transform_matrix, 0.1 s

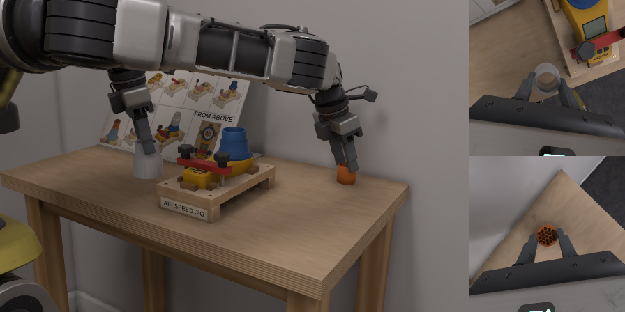R 640 -337 45, 28 -20 -94, -58 -81 0, 40. L 329 -35 109, 17 -12 -98, -58 -81 0, 46. Base. Camera -337 -677 369, 80 52 -30, 55 -84 1
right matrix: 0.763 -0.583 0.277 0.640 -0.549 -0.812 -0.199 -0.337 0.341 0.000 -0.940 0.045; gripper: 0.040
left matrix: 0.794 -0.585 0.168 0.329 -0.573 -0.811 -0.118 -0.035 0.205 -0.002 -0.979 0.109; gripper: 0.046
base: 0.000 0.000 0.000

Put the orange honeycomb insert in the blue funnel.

right matrix: 0.764 -0.583 0.278 0.640 -0.548 -0.813 -0.198 -0.337 0.341 -0.001 -0.940 0.050; gripper: 0.030
left matrix: 0.795 -0.583 0.168 0.329 -0.571 -0.812 -0.118 -0.035 0.206 -0.003 -0.979 0.109; gripper: 0.036
